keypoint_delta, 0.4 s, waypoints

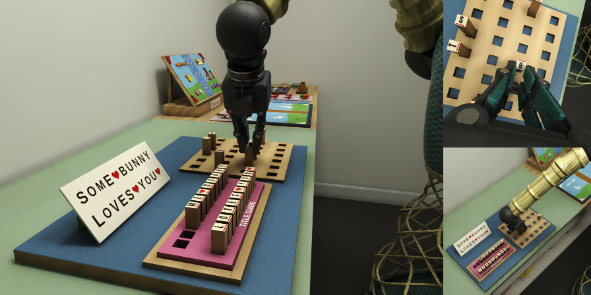R 61 190 666, 12 90 41, 96 0 -27, 15. Camera 1036, 0 30 95, 100 -1 0

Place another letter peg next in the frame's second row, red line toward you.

R502458483487499496476499510
